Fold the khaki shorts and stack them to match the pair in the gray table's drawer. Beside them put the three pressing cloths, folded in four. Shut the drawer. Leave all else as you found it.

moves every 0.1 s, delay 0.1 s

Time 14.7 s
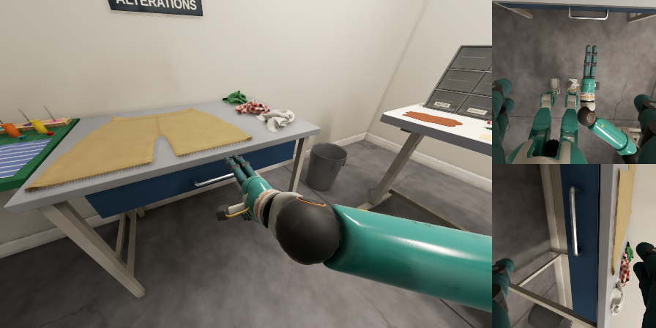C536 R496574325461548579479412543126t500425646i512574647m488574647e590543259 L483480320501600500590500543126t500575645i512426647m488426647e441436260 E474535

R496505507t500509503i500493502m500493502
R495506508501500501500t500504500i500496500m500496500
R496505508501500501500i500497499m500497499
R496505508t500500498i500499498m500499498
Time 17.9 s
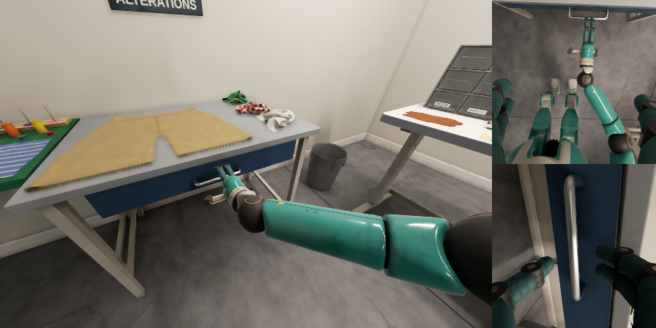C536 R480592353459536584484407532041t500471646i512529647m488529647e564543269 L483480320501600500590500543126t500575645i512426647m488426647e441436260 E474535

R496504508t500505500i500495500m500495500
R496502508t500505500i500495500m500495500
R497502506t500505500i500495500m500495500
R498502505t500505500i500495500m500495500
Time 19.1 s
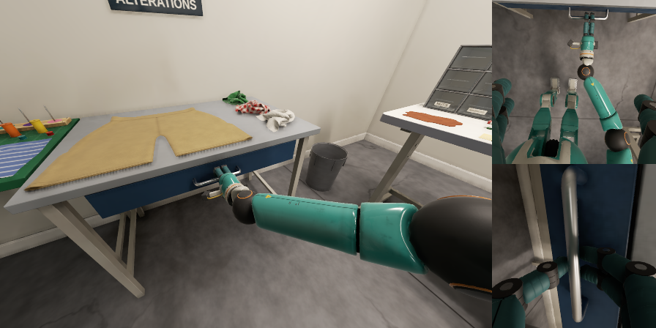C536 R477595359459536584484407532007t500488644i512512645m488512645e557541272 L483480320501600500590500543126t500575645i512426647m488426647e441436260 E474535

Rt500494502
Rt500504500i500497500m500497500
Ri500495500m500495500
Rt500506500i500495500m500495500
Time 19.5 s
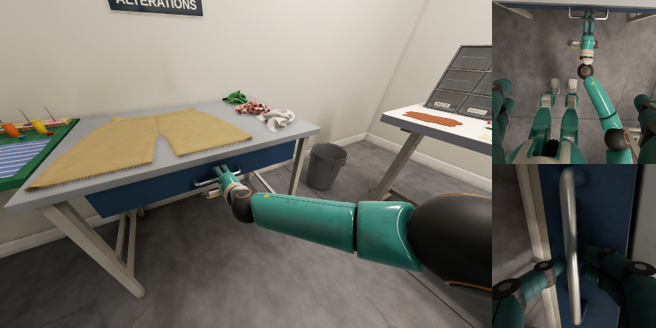C536 R477594359459536584484407532011t500485646i512514647m488514647e557541272 L483480320501600500590500543126t500575645i512426647m488426647e441436260 E474535

Rt500506500i500495500m500495500
Rt500505500i500495500m500495500
Rt500505500i500495500m500494500
Rt500504498i500498499m500498499
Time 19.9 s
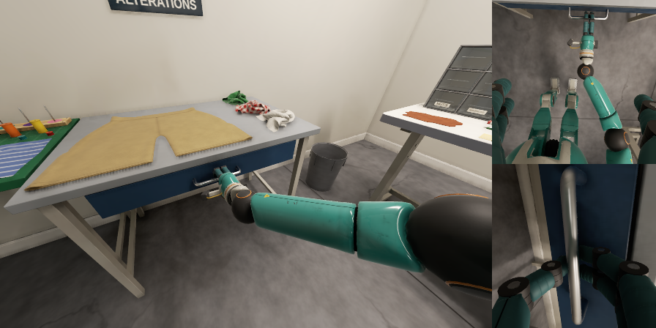C536 R477595359459536584484407532000t500491646i512508647m488508647e557541272 L483480320501600500590500543126t500575645i512426647m488426647e441436260 E474535

Rt500512494i500493496m500493496
Rt500521487i500486492m500486492
Rt500525484i500483490m500482490
hold
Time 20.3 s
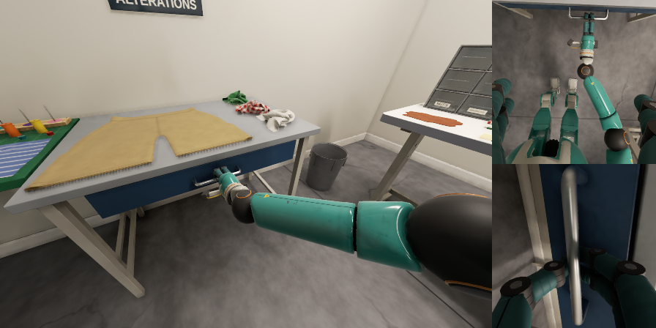C536 R477595359459536584484407532000t500494644i512504645m488504645e556541272 L483480320501600500590500543126t500575645i512426647m488426647e441436259 E474535

R501498498i500485492
R502497495
R504497492
R505498489t500523486i500485492
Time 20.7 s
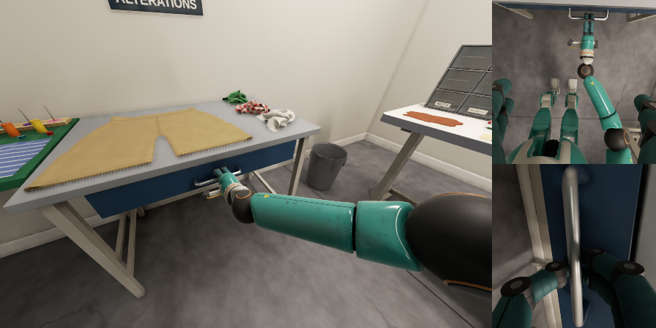C536 R478595359459536584484407532000t500495644i512503644m488503645e557541272 L483480320501600500590500543126t500575645i512426647m488426647e441436259 E474535

R506498488501500500500
R506497486
R507497485
R509497481e518505491
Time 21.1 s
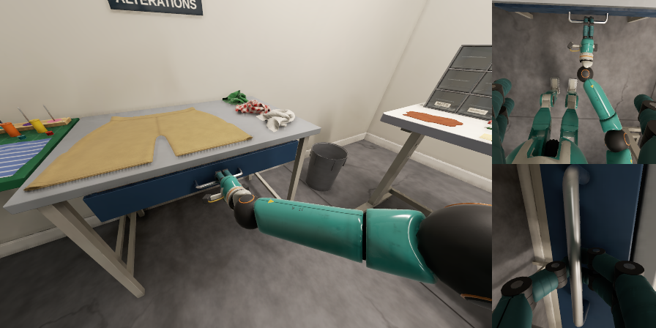C536 R479595355459535584484406532000t500496644i512503644m488503645e560543269 L483480320501600500590500543126t500575645i512426647m488426647e441436259 E474535

R511497477
R512497473
R513497472
R513497471
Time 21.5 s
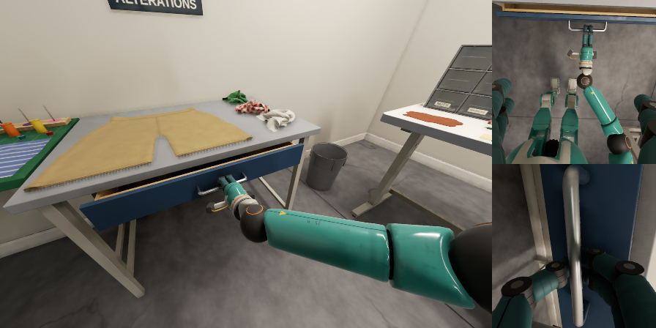C536 R484595347459535584484407532000t500496644i512503644m488503645e568545264 L483480320501600499590500543126t500575645i512426647m488426647e441436259 E474535

R513497471
R513497471
R513497471
R513497471e520502483
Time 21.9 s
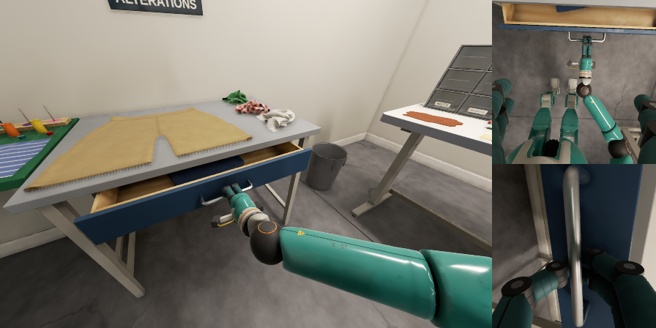C536 R489595337459535584484407532000t500496644i512503644m488503645e575547256 L483480320501600499590500543126t500575645i512426647m488426647e441436259 E474535

R513497471e520501484
R512497471
R512498471
R513498470
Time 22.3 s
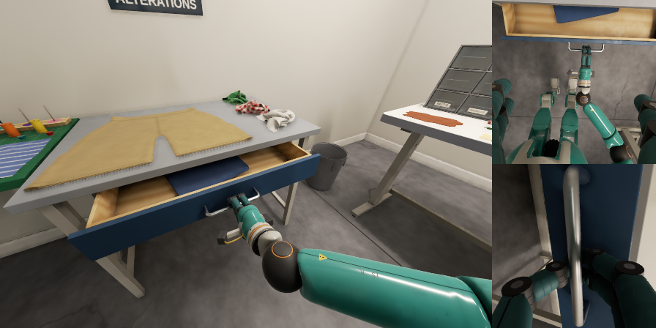C536 R494595327459535584484406532000t500496644i512503644m488503645e581548250 L483480320501600499590500543126t500575645i512426647m488426647e441436259 E474535

R513497470
R512497470
R512497470
R512497470e517498482
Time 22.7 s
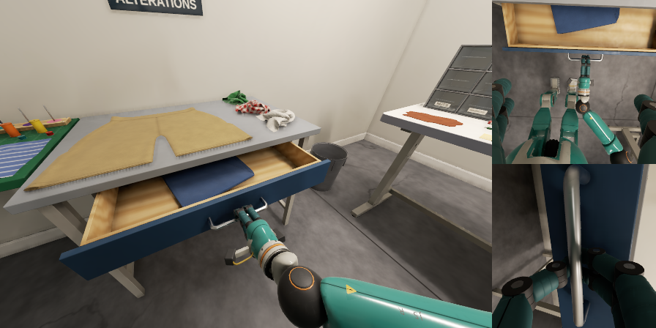C536 R499595317459535584484406532000t500496644i512503644m488503645e587548242 L483480320501600499590500543126t500575645i512426647m488426647e441436259 E474535

R511498471
R507498479
R503497488
hold
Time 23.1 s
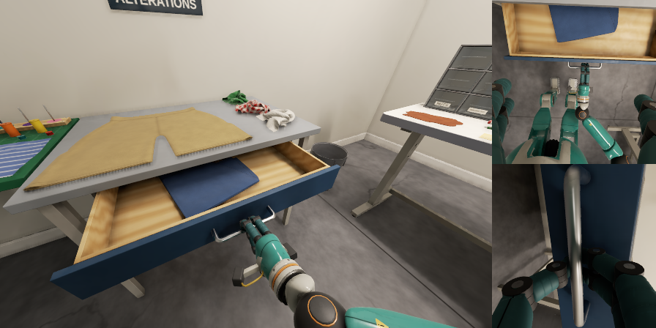C536 R502595311459535584484406532000t500496644i512503644m488504645e591547239 L483480320501600500590500543126t500575645i512426647m488426647e441436259 E474535

hold
R503497488
R505497483
R507498480
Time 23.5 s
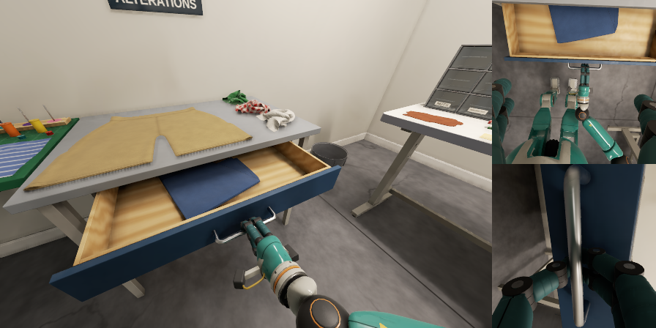C536 R503595309459535584484406531000t500496644i512503644m488504645e592547237 L483480320501600499590500543126t500575645i512426647m488426647e441436259 E474535

R507498480
R507498480
R507498479
R507498479
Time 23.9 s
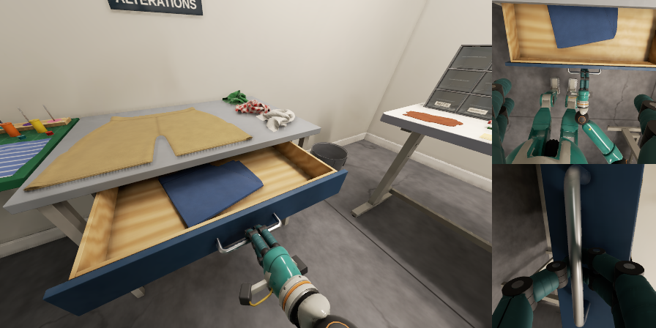C536 R506595304459535584484406531000t500496644i512503644m488504645e595546233 L483480320501600499590500543126t500575645i512426647m488426647e441436259 E474535

R507498479
R507498480
R507498480
R507498479
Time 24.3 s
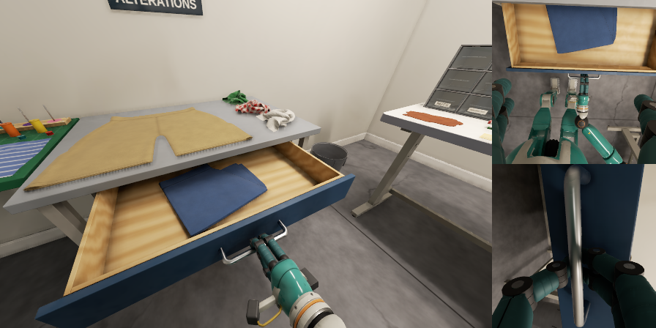C536 R508595298459535584484406531000t500496644i512503644m488504645e598545229 L483480320501600499590500543126t500575645i512426647m488426647e441436259 E474535

R507498479e510495491
R507498479
R507498480
R507498479
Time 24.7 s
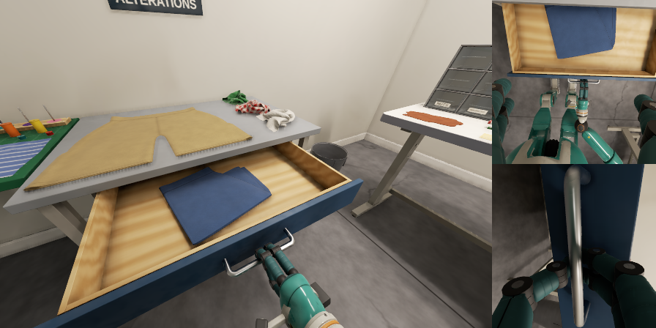C536 R511595293459535584484406531000t500496644i512503644m488504645e601543226 L483480320501600499590500543126t500575645i512426647m488426647e441436259 E474535

R507498480
R505498485
hold
hold
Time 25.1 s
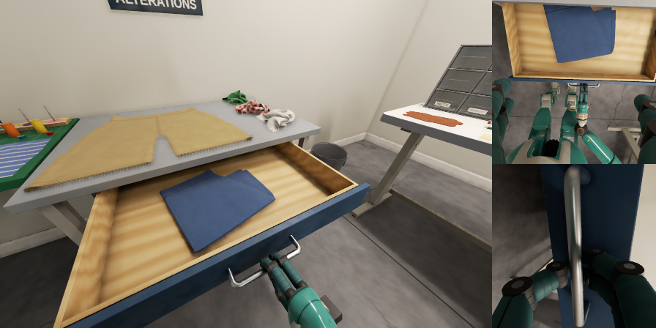C536 R513595289459535584484406531000t500496644i512503644m488504645e602542224 L483480320501600499590500543126t500575645i512426647m488426647e441436259 E474535

hold
R499498496
R497498500
R495498504
R493498509i500485492m500485492
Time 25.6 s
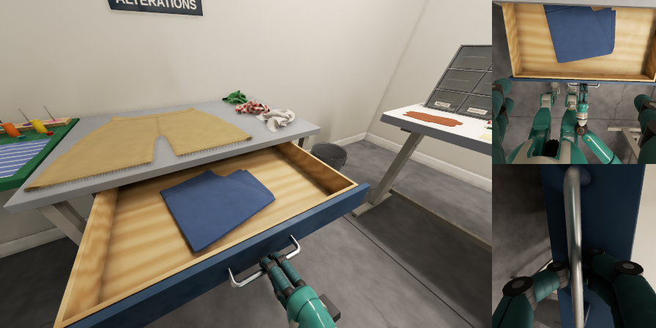C536 R512595290459535584484406532000t500498643i512501644m488502644e601543225 L483480320501600500590500543126t500575645i512426647m488426647e441436260 E474535

R491497517
R489498523
R486498529
R484498535
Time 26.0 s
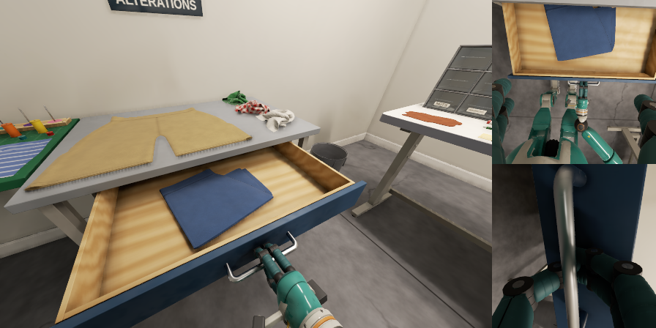C536 R508595298459536584484407532000t500498643i512501643m488501644e597545230 L483479320500600500590500543126t500575645i512426647m488426647e441436260 E474535

R483498536e484506526
R483498536
R484498536
R484498535
